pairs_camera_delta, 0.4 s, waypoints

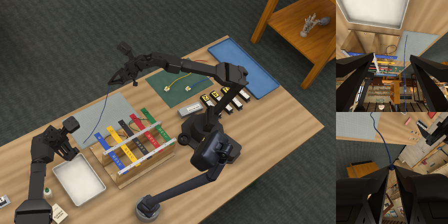R -225 -118 1537, -86 40 32, -17 36 -92, 11. L -368 130 1508, 29 17 94, -67 -66 33, 66. Camera 2343, 15 -56 -81

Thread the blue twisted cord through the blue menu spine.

R: position x=-6 y=-13 z=-90 rotation rx=+22.0 ry=-15.1 rz=-1.3 grip=-2 | L: position x=+0 y=+0 z=+0
